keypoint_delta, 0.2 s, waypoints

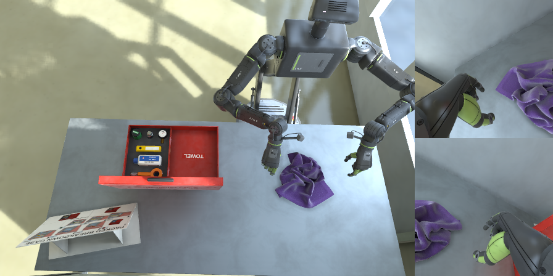R 331 1299 416, 11 99 -5, -24 -2 -97, 36, tips 15 12 125, 15 82 125, 7 43 74, -10 40 66, -21 39 59. L 688 1300 414, -16 99 -2, -2 1 100, 37, tips 14 -11 124, 15 -82 125, 7 -44 74, -10 -40 66, -21 -39 60. Base. Camera 2278, 2 92 40, 100 -2 0

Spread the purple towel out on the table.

R527528462514498481496498497t500500500i500500500m500500500r500500500l500500500 L482528461477498497493497489t500500500i500500500m500500500r500500501l501500500 B500500500
